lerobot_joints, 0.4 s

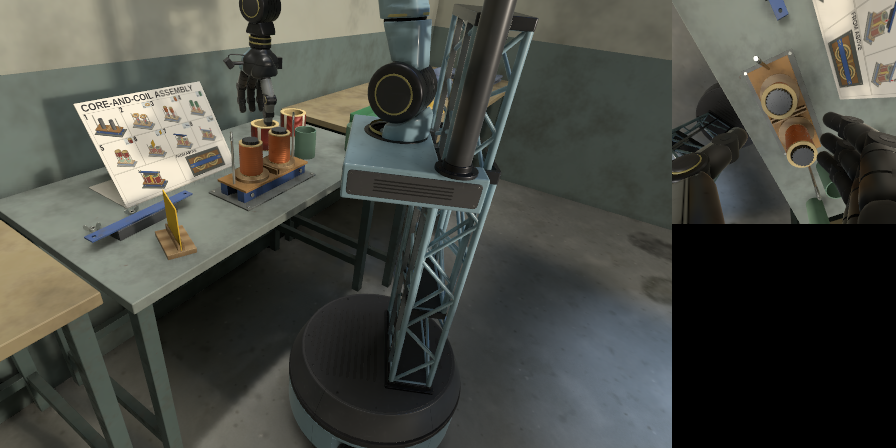R joints 22 8 0 136 0 33 31, 453 -161 1033, 3 -1 -100, 60 -80 3, 99, tips 0 -62 176, 30 59 178, 0 60 178, -30 60 178. Torso joints 533. Base. Camera 137 994 1394, 4 -85 -53, -99 -10 8
{"j1.pos": 21.9, "j2.pos": 8.4, "j3.pos": -0.4, "j4.pos": 136.4, "j5.pos": 0.1, "j6.pos": 33.4, "j7.pos": 31.0, "grip.pos": 65, "thumb_x.pos": 0.0, "thumb_y.pos": -62.0, "thumb_z.pos": 175.6, "index_x.pos": 30.3, "index_y.pos": 59.4, "index_z.pos": 178.3, "middle_x.pos": 0.0, "middle_y.pos": 60.5, "middle_z.pos": 178.2, "ring_x.pos": -30.3, "ring_y.pos": 59.7, "ring_z.pos": 177.8, "t1.pos": 533.4, "forward.pos": 0.0, "left.pos": 0.0, "turn_left.pos": 0.0}

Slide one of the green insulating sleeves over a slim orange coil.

{"j1.pos": 31.2, "j2.pos": 6.9, "j3.pos": -5.9, "j4.pos": 136.6, "j5.pos": 1.2, "j6.pos": 35.3, "j7.pos": 15.4, "grip.pos": 65, "thumb_x.pos": 0.0, "thumb_y.pos": -62.4, "thumb_z.pos": 175.5, "index_x.pos": 30.3, "index_y.pos": 59.0, "index_z.pos": 178.2, "middle_x.pos": 0.0, "middle_y.pos": 60.0, "middle_z.pos": 178.2, "ring_x.pos": -30.3, "ring_y.pos": 59.4, "ring_z.pos": 177.8, "t1.pos": 533.4, "forward.pos": 0.0, "left.pos": 0.0, "turn_left.pos": 0.0}
